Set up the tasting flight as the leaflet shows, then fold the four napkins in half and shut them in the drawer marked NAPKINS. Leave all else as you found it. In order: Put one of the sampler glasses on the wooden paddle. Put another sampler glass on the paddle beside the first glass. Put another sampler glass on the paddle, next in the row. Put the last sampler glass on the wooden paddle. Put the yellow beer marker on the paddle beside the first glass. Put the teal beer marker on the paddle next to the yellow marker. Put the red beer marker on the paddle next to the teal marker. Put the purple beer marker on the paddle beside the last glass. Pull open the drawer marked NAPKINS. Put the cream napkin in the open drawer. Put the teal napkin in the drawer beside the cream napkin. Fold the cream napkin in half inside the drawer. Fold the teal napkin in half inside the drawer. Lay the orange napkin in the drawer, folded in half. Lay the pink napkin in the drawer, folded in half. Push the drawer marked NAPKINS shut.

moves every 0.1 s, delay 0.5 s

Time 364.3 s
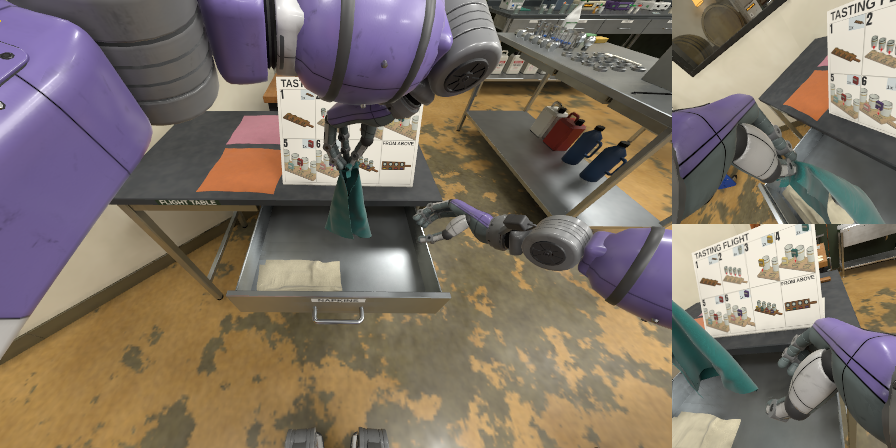C549 R551603336423563510512498599039t515520625i521575626m504573625r487573621e626549249 L508563347487599506590514458000t515464625i522451625m503453626r488453622e469511305 E500550

R486499495502507506500i500502500m500501500e489529486
R485499494502508506500e487530485
R485498494502508506500e484531484
R485499494501507507500e481532483
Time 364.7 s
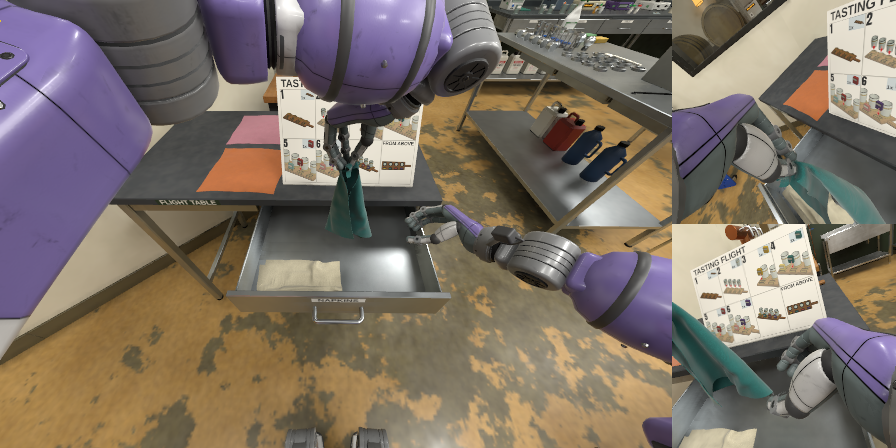C549 R545602333420556520522497598031t515524624i521569625m504570625r487572621e624560243 L508563347487599506590514458000t515464625i522451625m503453626r488453622e469511305 E500550

R485499494501507506500e479531484
R484499494502507506500
R485498494502507506500
R485499494502507507500
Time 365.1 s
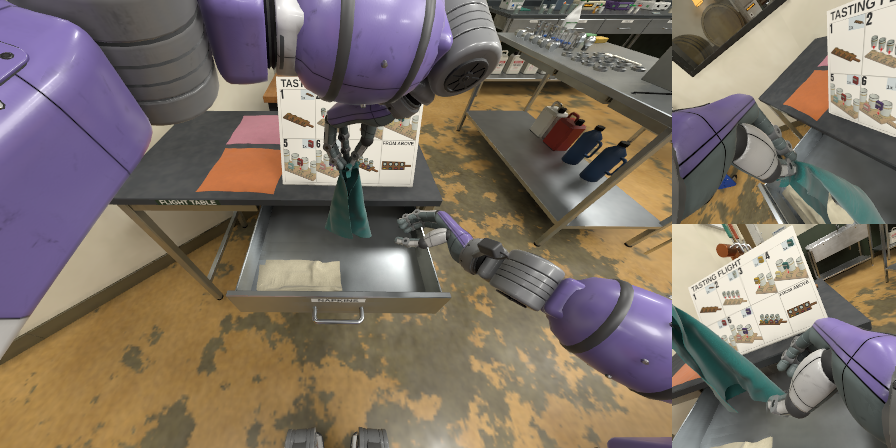C549 R540601332418549529531496595034t515522625i521571625m504571625r487572621e620569239 L508563347487599506590514458000t515464625i522451625m503453626r488453622e469511305 E500550

R485499495502507506500
R485500496502507506500
R486500498501506505500
R486502501501503503500
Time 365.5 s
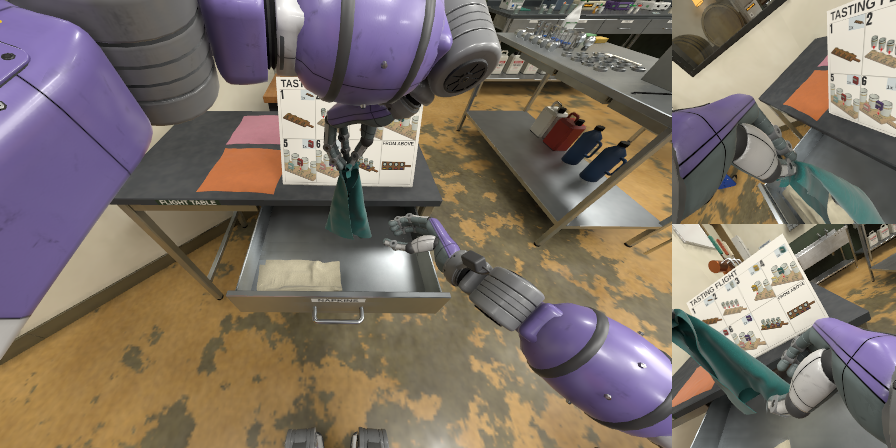C549 R534600330417541538541498591034t515522625i521571625m504571625r487572621e612582232 L508563347487599506590514458000t515464625i522451625m503453626r488453622e469511305 E500550

R487503503
R488504505
R489504506
R489504507
